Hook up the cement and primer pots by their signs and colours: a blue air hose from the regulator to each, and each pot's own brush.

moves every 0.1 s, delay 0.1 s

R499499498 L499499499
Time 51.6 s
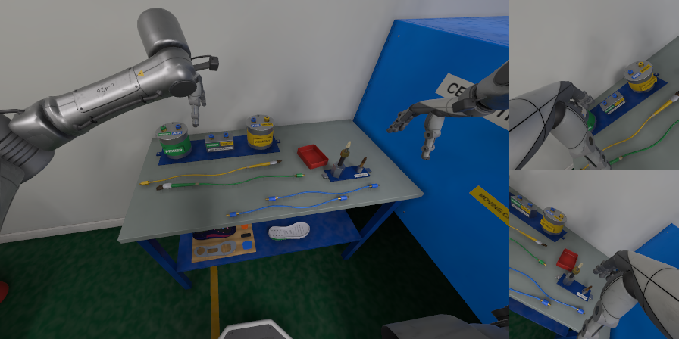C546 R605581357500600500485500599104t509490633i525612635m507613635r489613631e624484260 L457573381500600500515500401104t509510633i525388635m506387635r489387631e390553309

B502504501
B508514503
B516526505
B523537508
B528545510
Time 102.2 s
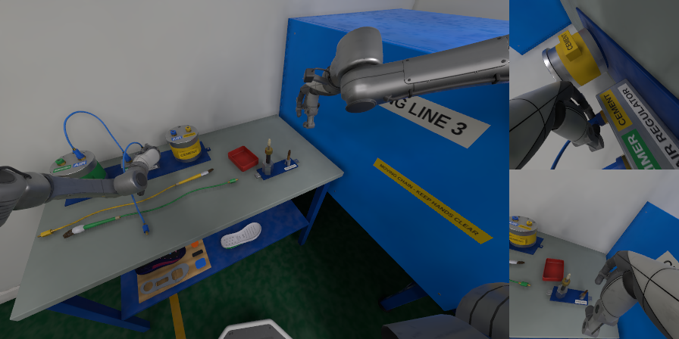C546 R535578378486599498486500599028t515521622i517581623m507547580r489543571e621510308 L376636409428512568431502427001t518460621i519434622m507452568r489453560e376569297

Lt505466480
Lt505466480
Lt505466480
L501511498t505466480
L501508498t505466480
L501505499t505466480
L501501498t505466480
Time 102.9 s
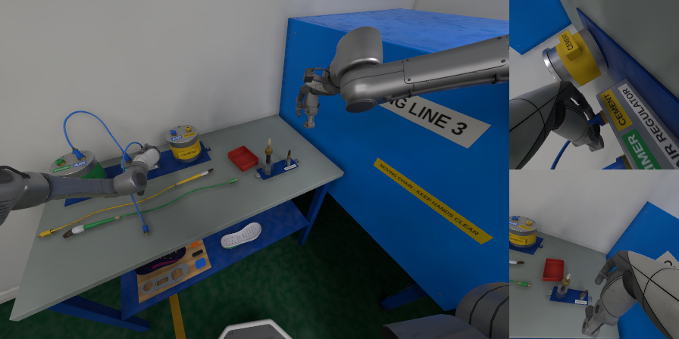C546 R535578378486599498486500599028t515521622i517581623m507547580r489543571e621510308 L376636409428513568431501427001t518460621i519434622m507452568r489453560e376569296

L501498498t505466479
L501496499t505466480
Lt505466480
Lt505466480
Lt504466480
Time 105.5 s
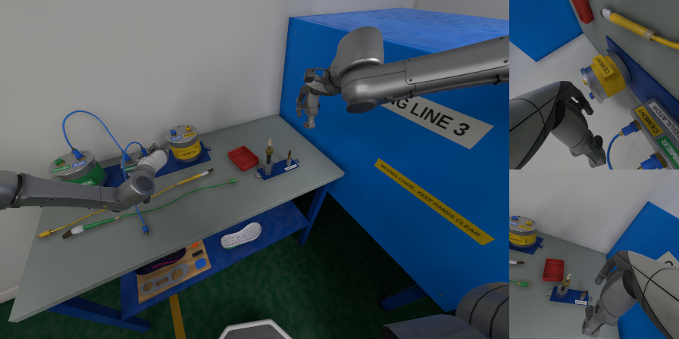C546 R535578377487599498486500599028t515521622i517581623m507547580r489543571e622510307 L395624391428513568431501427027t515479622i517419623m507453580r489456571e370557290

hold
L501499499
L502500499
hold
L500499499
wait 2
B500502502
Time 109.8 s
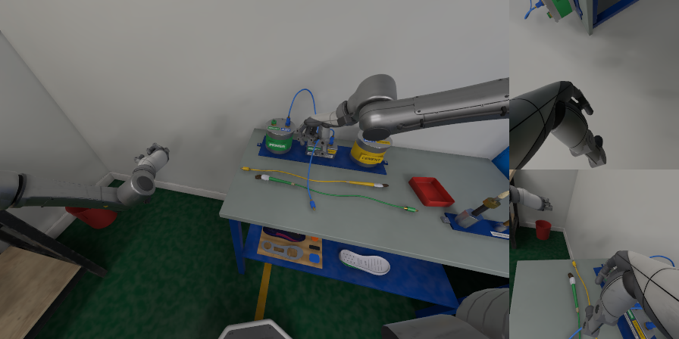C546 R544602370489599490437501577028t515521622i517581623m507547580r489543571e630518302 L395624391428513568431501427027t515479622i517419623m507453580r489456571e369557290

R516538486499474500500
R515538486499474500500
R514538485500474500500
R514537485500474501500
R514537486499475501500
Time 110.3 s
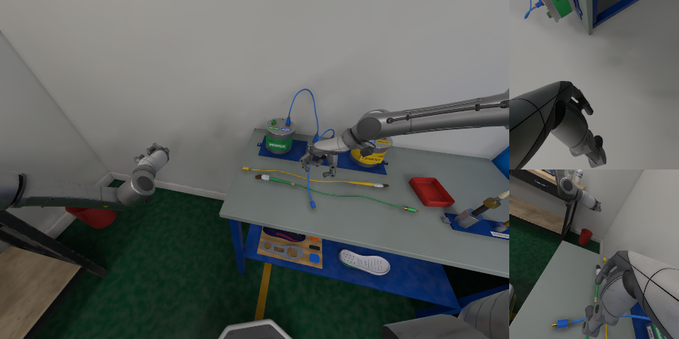C546 R553623362494599486408500539028t515521622i517581623m507547580r489543571e630527305 L395624391428513568431501427027t515479622i517419623m507453580r489456571e370557290

R511539488499479500500
R508539492500484500500e492530515
R504537495500491500500e492524512
R502534497500496500500e492523511
R501525498e493517509
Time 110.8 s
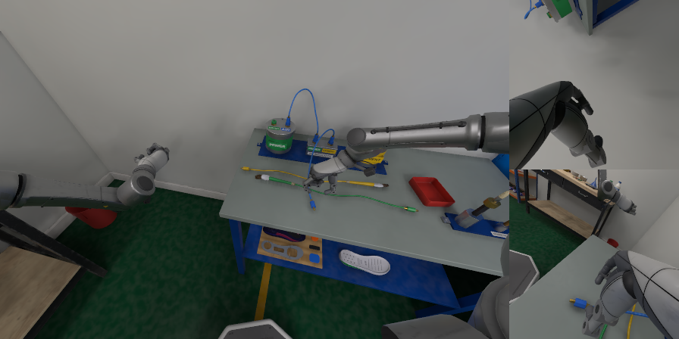C546 R558644358498599483401500511028t515521622i517581623m507547580r489543571e629543310 L395624391428513568431501427027t515479622i517419623m507453580r489456571e370557290

R500516498
R500507499501500499500
hold
hold
hold
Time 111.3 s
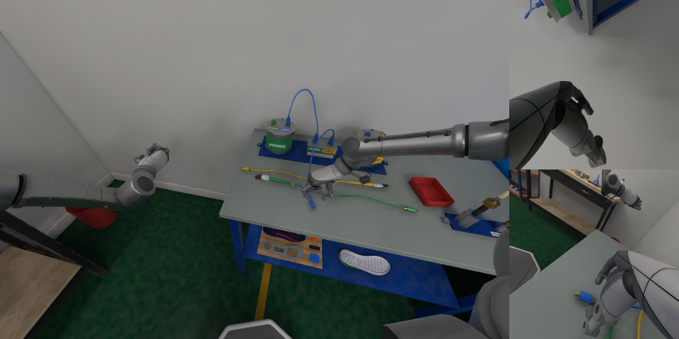C546 R558651358498599484401500510028t515521622i517581623m507547580r489543571e627548312 L395624391428513568431501427027t515479622i517419623m507453580r489456571e370558290

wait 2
R498504499501495500500t500503500i500497500
R496509499501490500500t501505500i500495500
R496514499501489500500
R496517497502490500500t501504500i501495500
R498515496t501504500i501495500
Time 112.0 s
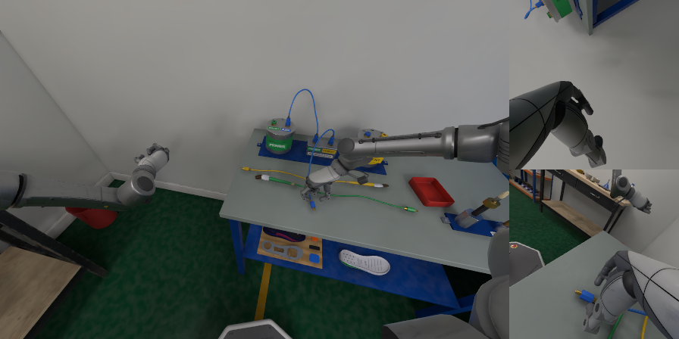C546 R557656358501599485400500497021t516525622i517576623m507547580r489543571e624554315 L395624391428513568431501427027t515479622i517419623m507453580r489456571e370558290

R500509495t501504500i501495500
R500504496t500504500i500495500
Rt501504500i500495500
Rt501504500i501495500
R500499499500499500500t501504500i501495500
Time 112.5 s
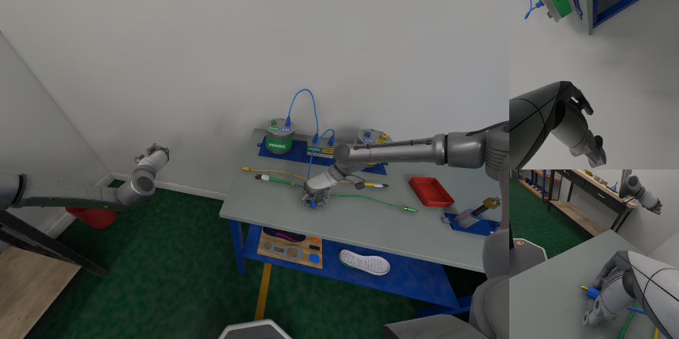C546 R557660357501599486400500494011t516531622i518569624m507547580r489543571e624556315 L395624391428513568431501427027t515479622i517419623m507453580r489456571e370558290

R500499499t501504500i501495500
Rt501504500i500495500
Rt501507498i501493497m500500499r500500499
Rt502522491i504479487m500500497r500500497
Rt505535481i508468475m500500496
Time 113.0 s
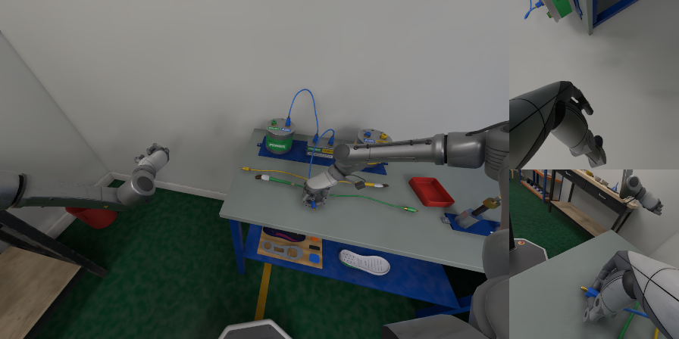C546 R557660357501599486400500493005t517535622i519564624m507547580r489543571e624556315 L395624391428513568431501427027t515479622i517419623m507453580r489456571e370558290

Rt505538478i508466472r500500497
R499498499t505538479i508466473m500500497r500500497
R499493499501501500500t505537479m500500497r500500497
R500486499503501500500t504536480m500500497r500500497e502488499
R502476499506502499500t504536480m500500497r500501497
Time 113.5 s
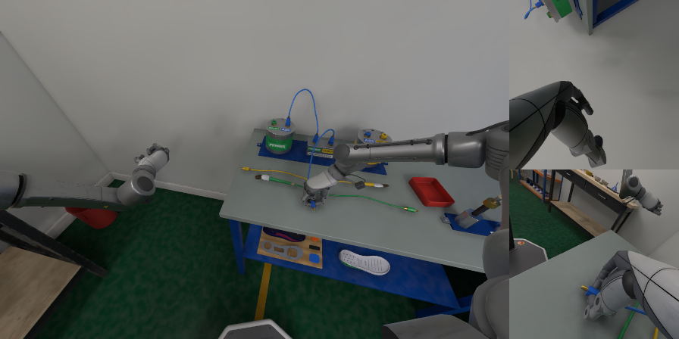C546 R557659357501599487400500494002t518538621i519565622m507547574r489543566e624555315 L395624390428513568431501427027t515479622i517419623m507453580r489456571e370558290

R505467500508503498500t504535480m500500497r500501497
R511462503512503497500t504535479m500500497r500501497
R519460507516504496500t504535479i508463472m500500497
R526460513518506495500t504535479m500501498r500501498e516466474
R530462517520506495500t504535479m500501498r500502499
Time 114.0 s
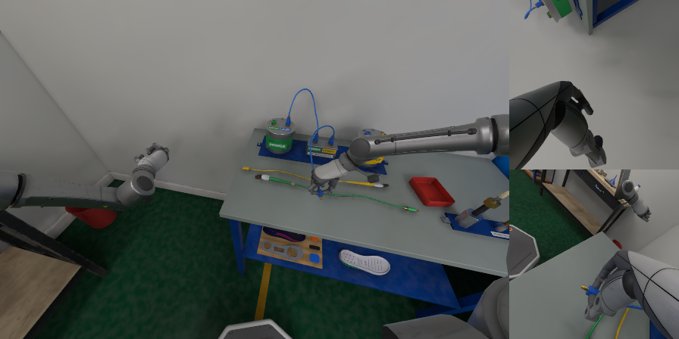C546 R562642360505600506400505500001t518539621i519565623m507547570r489545561e632539306 L395623391428513568431501427027t515479622i517419623m507453580r489456571e370557290

R532465520521506495500t504535480i508463472m500501499
R533468522521506495500t504535480
R533471525521506495500t504535480
R534474528521506494500t504535479
R534477530521506494500t504535480
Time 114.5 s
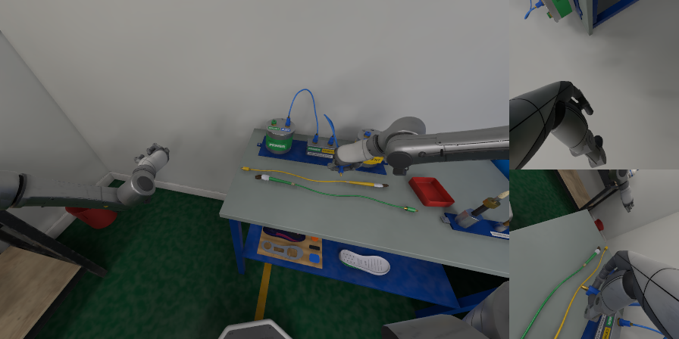C546 R580623374516590541402511515002t518539621i519565623m507548568r489547560e641530290 L395624391428513568431501428027t515479622i517419623m507453580r489456571e370558290

R535480533522506495500t504535480
R535484535522506495500t504535480
R535487536522506494500t504534480
R534489538523506494500t504534480
R534492540523506495500t504534480
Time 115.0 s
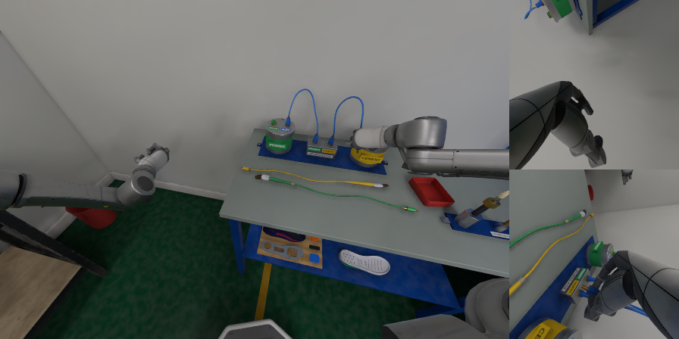C546 R598612393530566569405511530002t518539621i519566623m507549568r489547560e647540282 L395624391428513568431501428027t515479622i517419623m507453580r489456571e369558290

R535496540522506495500t504534480
R535498541522507495500t504534480
R533501539521507495500t504534480
R530505535518506495500t503534480
R524509529515506496500t503534480
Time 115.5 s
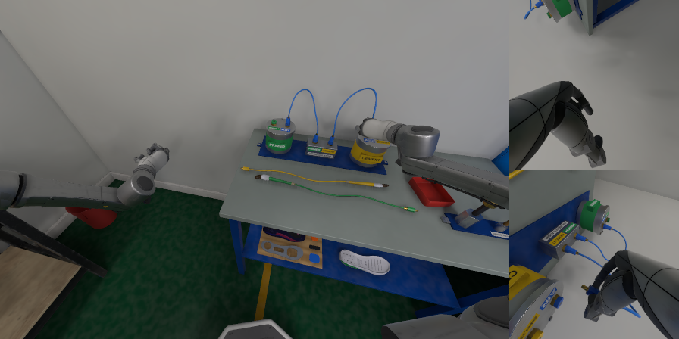C546 R617608418543529585410504544002t518539621i519566623m507549568r489547560e641583283 L395624391428513568431501427027t515479622i517419623m507453580r489456571e369557290

R518511523512505497500t503534480
R513510516508503498500t503534480
R508507509505502499500t503534480
R504503503t503534480
Rt503534480
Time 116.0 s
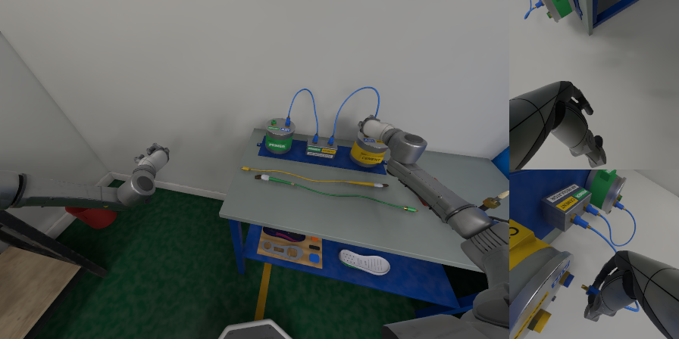C546 R624611429548515587412500548002t518539621i519566623m507549568r489547560e629602287 L395624391428513568431501427027t515479622i517419623m507453580r489456571e369557290

Rt503534480
Rt503534480
Rt503534480
R499500499t503534480
R499504498t503534480
R500508497t503534480
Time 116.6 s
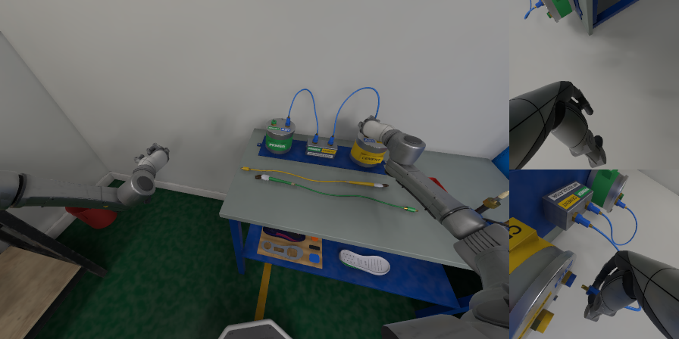C546 R625612429548514586413500549002t518539621i519566623m507549568r489547560e628603287 L395624391428513568431501427027t515479622i517419623m507453580r489456571e369557290

R500509497t503534480
R500507498501501500500t503534480
R499506499t503534480
R499505499t503534480
Rt503534480
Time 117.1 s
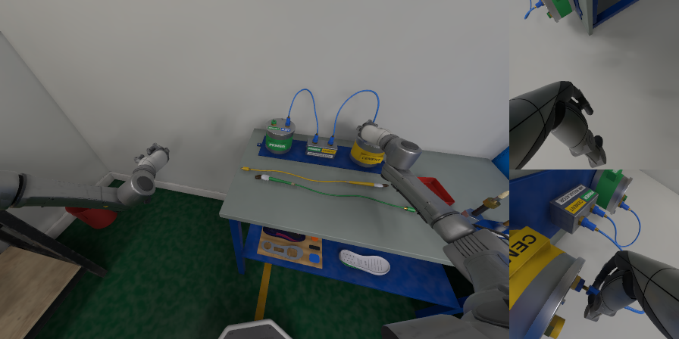C546 R625617429549514586413499549002t518539621i519566623m507549568r489547560e625608287 L395624391428513568431501427027t515479622i517419623m507453580r489456571e369557290

Rt503534480
Rt503534480
Rt503534480
Rt503534480
R499503499t503534480
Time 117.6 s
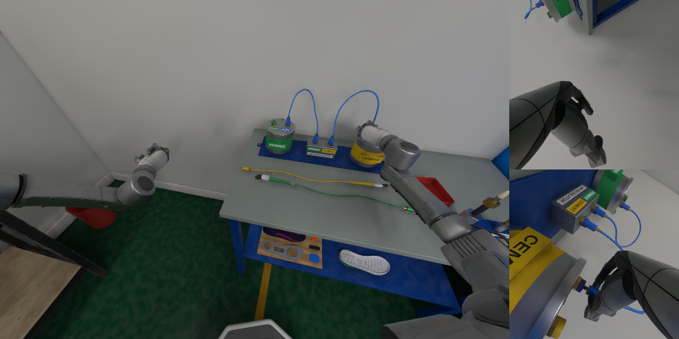C546 R625617429549513586413499549002t518539621i519565623m507549568r489547560e624609287 L395624391428513568431501427027t515479622i517419623m507453580r489456571e370558290

R499506499t503534480
R500509499t503534480
R500512499t503534479
R500513499t503534480
R500516499t503534480
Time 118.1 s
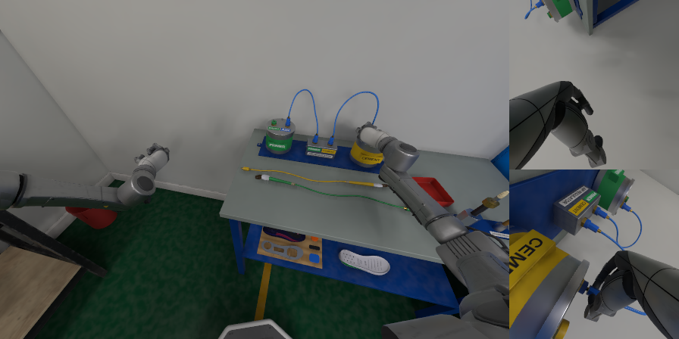C546 R625619429549513586413499549002t518539621i519565622m507549568r489547560e623611288 L395624391428513568431501427027t515479622i517419623m507453580r489456571e370558291

R500517500t505535479i509463473
R500519500t505535479
Rt505535479
Rt505535479
Rt505535478
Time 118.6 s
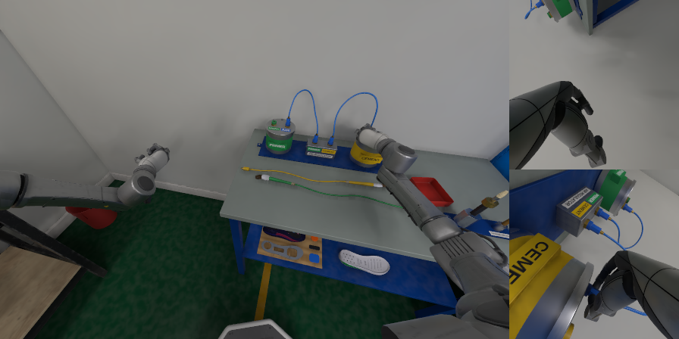C546 R625621430549513586413499549002t518539622i519565622m507549568r489547560e621613289 L395624392428513568431501427027t515479622i517419623m507453580r489456571e370558291

Rt505535478
Rt505535478
Rt505535478
Rt505535478
Rt505535478
Rt505535478
R500511499t505535478
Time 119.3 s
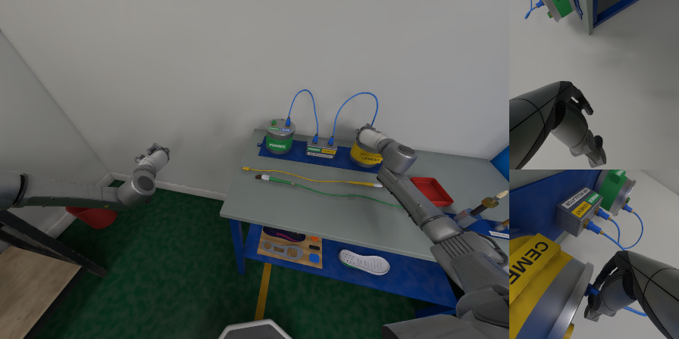C546 R625621430549513586413499549002t518539622i519565622m507549568r489547560e621612289 L395624392428513568431501427027t515479622i517419623m507453580r489456571e370558292

R500507499499500500500t505535478
R500503499t505535478
R500499499t505535479
R500497499t505535479
Rt505535479
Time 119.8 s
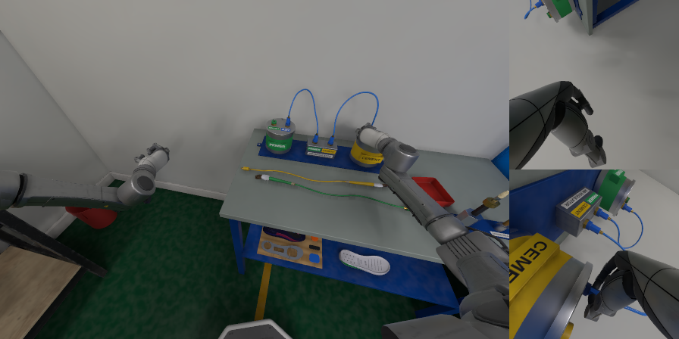C546 R625620429549514586413499549002t518540621i519566623m507549568r489547560e623610287 L395624391428513568431501427027t515479622i517419623m507453580r489456571e370558290

Rt505535479
Rt505535479
Rt504533480i508464475
R499498500t502517492i504480490 L501497498500499498500
R499499500t500499500i500499500 L503494496498498495500
R500500499i500501500 L506488493497496491500
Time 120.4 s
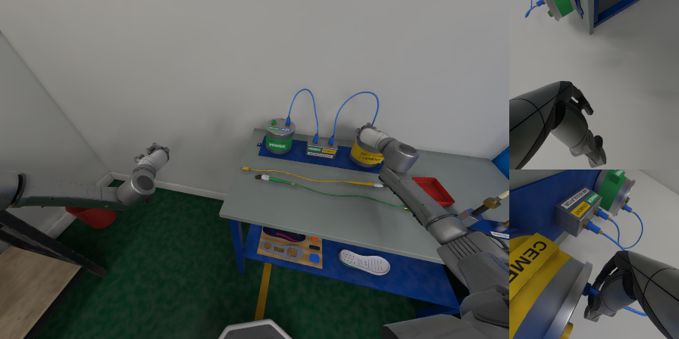C546 R625620428549514586413499549003t518538621i519565623m507549568r489547560e623610287 L395623390428515568432502427027t515479622i517419623m507453580r489456571e369557290

R500500498i500501500 L510482490496494486500
R499500497t500501500i500501500 L513478487494492482500
R497499494t500499500i500501500 L514475486493490480500e496479497
R493497488t499495500i499505500m500500501r500499501 L515474486493490479500
R490496483t498489500i499508500m500499506r500498505 L515474485492490478500
